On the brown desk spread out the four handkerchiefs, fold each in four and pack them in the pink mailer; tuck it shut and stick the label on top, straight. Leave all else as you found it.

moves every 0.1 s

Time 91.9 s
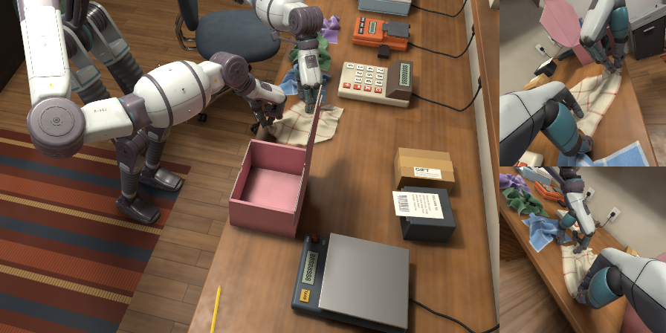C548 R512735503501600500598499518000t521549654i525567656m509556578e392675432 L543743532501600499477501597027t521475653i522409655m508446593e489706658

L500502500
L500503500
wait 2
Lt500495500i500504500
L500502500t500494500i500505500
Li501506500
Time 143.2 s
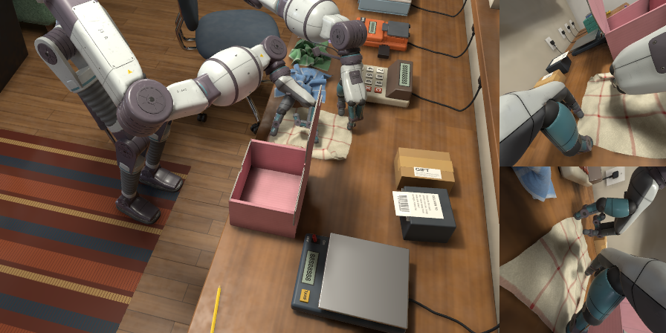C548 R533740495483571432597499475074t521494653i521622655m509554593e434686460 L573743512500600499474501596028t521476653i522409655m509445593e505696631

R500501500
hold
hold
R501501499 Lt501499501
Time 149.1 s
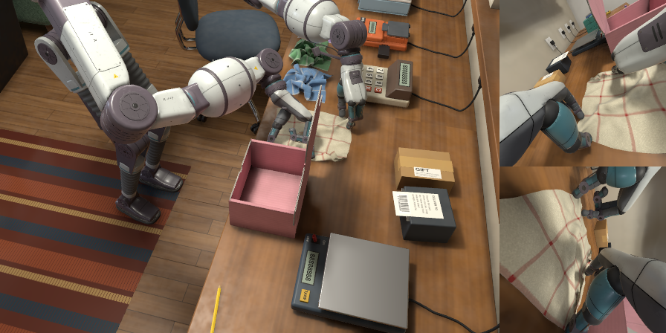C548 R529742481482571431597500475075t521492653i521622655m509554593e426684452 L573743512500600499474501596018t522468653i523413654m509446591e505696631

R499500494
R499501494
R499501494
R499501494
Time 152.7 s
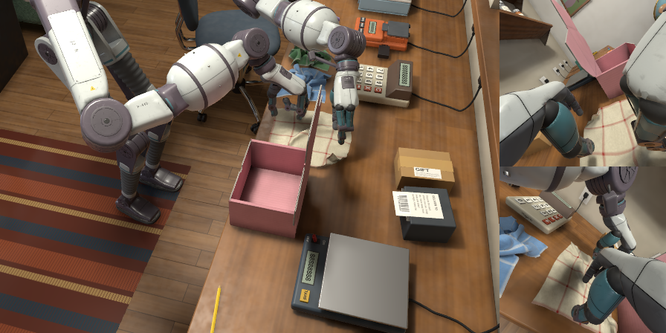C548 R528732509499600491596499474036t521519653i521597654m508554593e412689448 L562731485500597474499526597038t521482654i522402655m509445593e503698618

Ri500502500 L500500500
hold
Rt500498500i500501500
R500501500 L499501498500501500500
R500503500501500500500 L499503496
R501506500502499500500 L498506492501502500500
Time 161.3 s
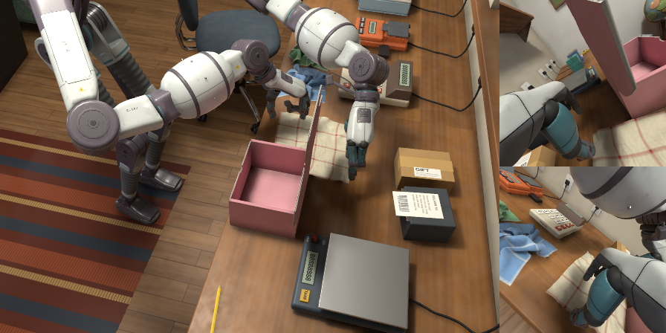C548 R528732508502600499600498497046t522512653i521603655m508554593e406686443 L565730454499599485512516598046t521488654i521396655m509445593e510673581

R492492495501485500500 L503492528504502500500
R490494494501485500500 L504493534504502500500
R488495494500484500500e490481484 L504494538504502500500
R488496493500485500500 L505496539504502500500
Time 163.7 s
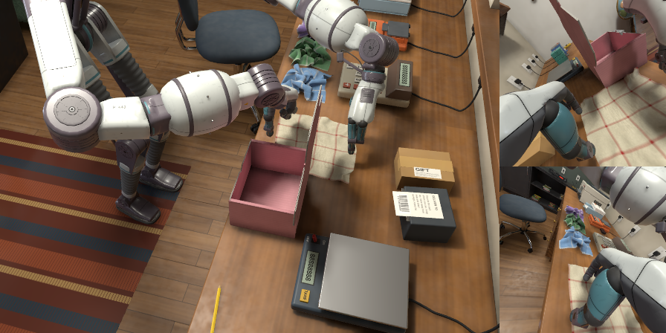C548 R521732498501600501561498579046t522512653i521603655m508554593e404668431 L571733479500600499525501597046t521488654i521397655m509445593e515673594

R501509494500485501500 L500514500501503500500
R501514495500486501500 L501516500
R501518496500488500500 L501516499500501499500
R501518498500491500500 L499514500500501499500
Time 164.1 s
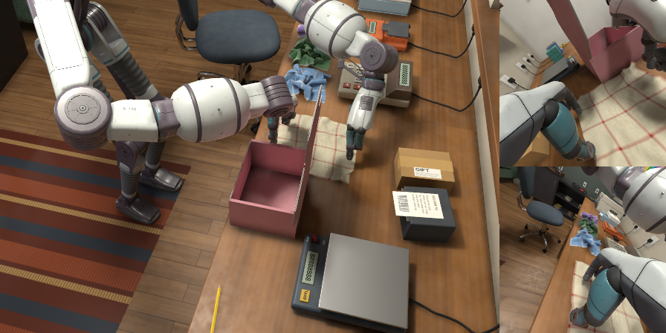C548 R522737496500600502543498590046t522512653i521603655m508554593e408670434 L571739479500600500528500596046t521488654i521397655m509445593e514673591

R500511498500495501500 L499510500500501500500
R500504499
R500501500499499500500 L500501500
hold
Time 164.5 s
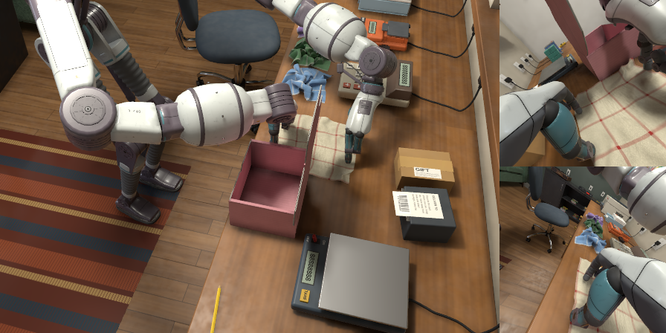C548 R522740495500600501539499592046t522512653i521603655m508554593e410671435 L571742479500600500529500596046t521488654i521397655m509445593e513674590

R500500500500500500500
hold
hold
R500501500 L500501500
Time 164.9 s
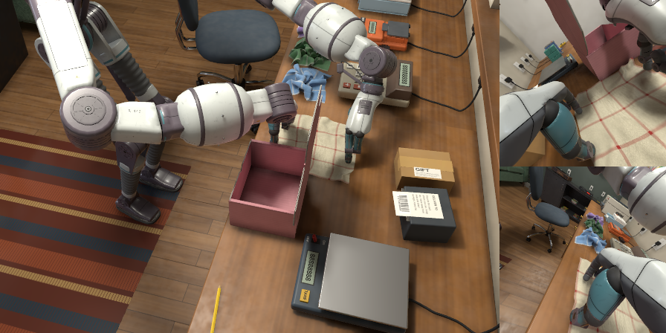C548 R522740495500600501539499592046t522512653i521603655m508554593e410671435 L571742479500600500529500596046t521488654i521397655m509445593e513674590

R500502500 L500502500
R500503500 L500503500
R500503500 L500503500
R500503500 L500503500
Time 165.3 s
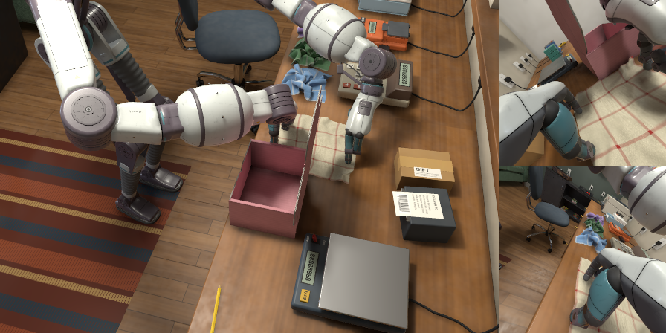C548 R522741495500600501539499592046t522512653i521603655m508554593e410672435 L571743479500600500529500596046t521488654i521397655m509445593e513674589

R500503500 L500503500
R500503500 L500503500
R500504500 L500504500
hold
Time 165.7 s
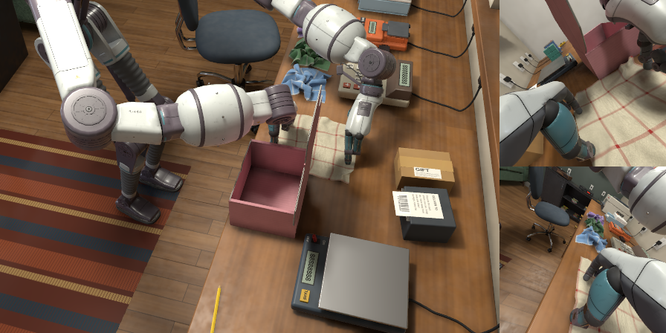C548 R522742495500600501539499592046t521512653i521603655m508554593e410672435 L571743479500600500529500596046t521488654i521397655m509445593e513674589

Rt500501500 Li501501500
Lt501496500i501505500m500501499
Rt500502500 Lt501492500i501508500m500501496
Ri500501500 Lt501490499i501509499
Lm500500496
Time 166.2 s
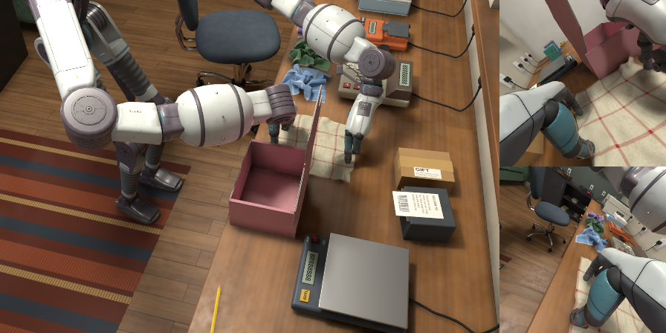C548 R522742495500600501539499592046t521512653i521603655m508554593e410672435 L571743479500600500529500596038t521483653i522403654m509446590e513674589

Li500504500m500500496
Rt500502500i500499500 Lt500496500m500500496
Rt500505500i500496500 Lt500493500i500507500m500500496
R500503500t500506500i500495500 Lt501487499i501512499m500500496
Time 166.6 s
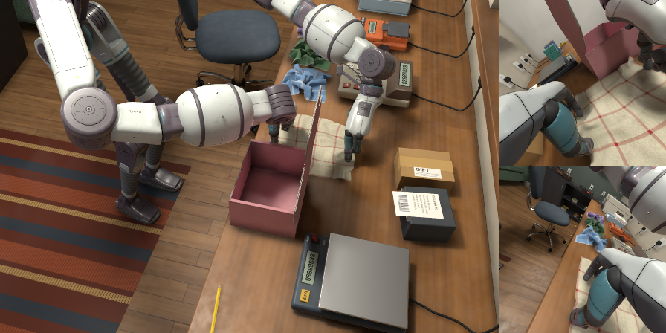C548 R522742495500600501539499592045t521513653i521603655m508554593e410672435 L571743479500600500529500596030t521478653i522408654m509446585e513674589

Ri500495500 Lt501486498i501513498m500500496
Rt500505500i500495500 L500503500t501486498i501511498m500499497
Rt500505500i500495500 Lt500489499i501508499m500499498
Ri500495500 Lt500492499i501506499m500499498
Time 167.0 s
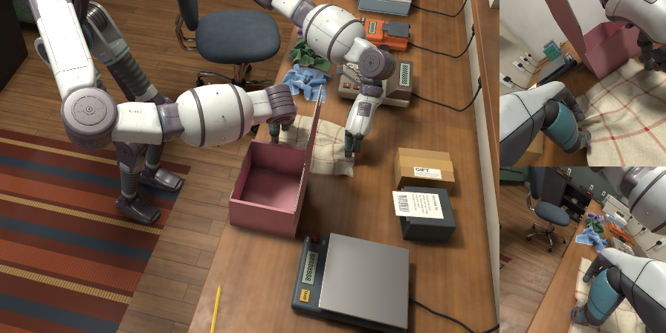C548 R522742496500600501539499592039t521517653i521598655m508554593e410672435 L571744480500600500529500596008t522463651i524423652m509445580e513674589

Rt500504500i500495500 L500503499t500494499i500505499
Rt501504500i501495500 Lt501494499i501505500
Rt501504500i501495500 Lt500495499i500504500
Rt501504500i501495500 Lt500495499i500504499
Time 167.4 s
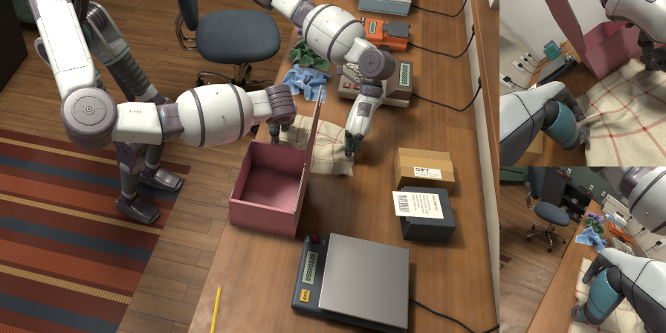C548 R522742496500600501539499592033t521520653i522594655m508554593e410672435 L571744479500600500529500596000t523456650i525429652m509445579e513674589

Rt500504500i500495500 L500503500t500495499i501505499
Rt500504500i500495500
Rt500504500i500495500 L500503500t500497500
Rt500504500i501494500 Lt500496500i500503500
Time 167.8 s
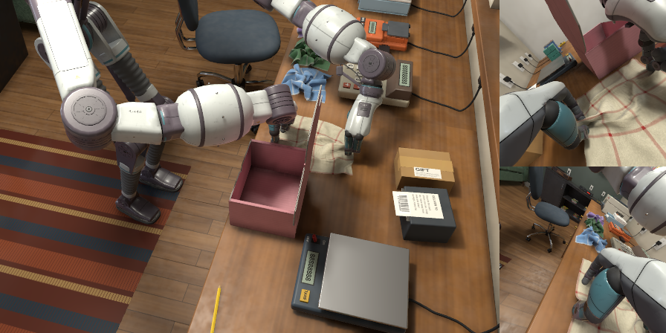C548 R522742496500600501539499592028t521523653i522590655m508554593e410672435 L571744479500600499529500596000t522453650i525432652m509445579e512674589

Rt500504500i501494500 L500504500i500504500
Rt500504500i501494500 Lt500495499i500505499
Rt500504500i501493500 L501504500t500494499i501506499
Rt500504500i501493500
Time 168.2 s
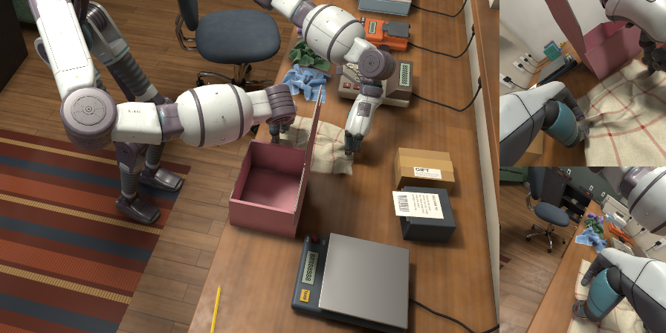C548 R522742496500600502539498592022t521527653i523586655m508554593e410672435 L571744479500600499529500596000t522453651i525433652m509445579e512674588

Rt500504500i501492499 Lt500493498i501506498
Rt500505500i501492499 Lt500492498i501507498
Rt500505500i501492500 L500504500
Rt500505500
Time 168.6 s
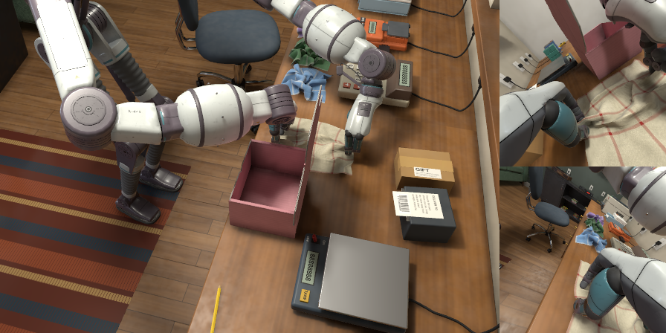C548 R522742496500600501539499592014t521532653i524578655m508554593e410672435 L571744479500600499529500596000t522453652i525433653m509445579e513674588

Rt500505500i500494500 Lt500491497i501508497
Rt500505500i501493500
Rt500505500i501492500 L501503500
R500504498t500505500i501491499
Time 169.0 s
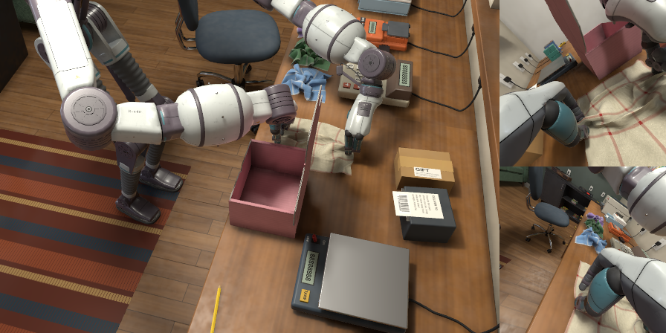C548 R522741496500600502539498592005t522538653i524573657m508554593e410672435 L571744479500600499529501596000t522452652i525433653m509445579e513674589

Rt500505500i502489498 L501504500
Rt500505500i502491498
Rt500505500
Rt500506500i500497499
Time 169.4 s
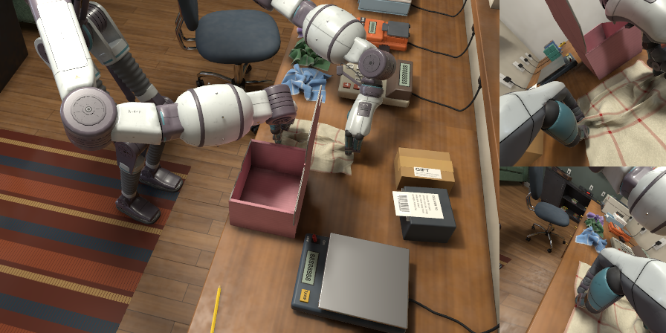C548 R522742495500600501539499592000t522543654i526563655m508554593e410672435 L571744479500600499529500596000t522453652i525433653m509445579e513674588

Rt500506499
R500504500t500508499 L500503500
Rt500508499
Rt500508499 L500504500
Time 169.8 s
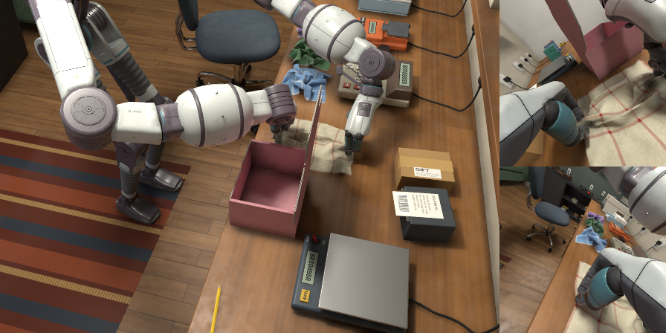C548 R522742495500600501539499592000t521545655i525565655m508554593e410672435 L571744479500600500529500596000t522453652i525433653m509445579e513674589

Rt500507498m500500499
R500503500t501513496i502490497m500500496
Rt502518494i503484494
Rm500500496
R500504500t501518494i502484494m500500496
